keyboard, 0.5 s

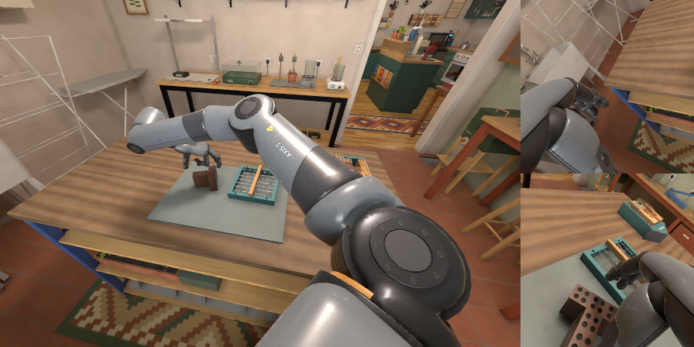R -215 425 559, -2 99 10, 98 0 18, 96, tips 16 -12 122, 29 106 123, 6 107 124, -13 40 66. L -520 232 99, -1 100 0, 67 0 -74, 96, tips 17 13 122, 29 -106 123, 6 -107 125, -18 -107 121. Base. Head -42 40. Camera 540, 1 64 77, 100 -1 0

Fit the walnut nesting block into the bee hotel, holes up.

R> f29 w4 q1 thumb 0 2 1 index 0 -3 1 middle 0 -1 0
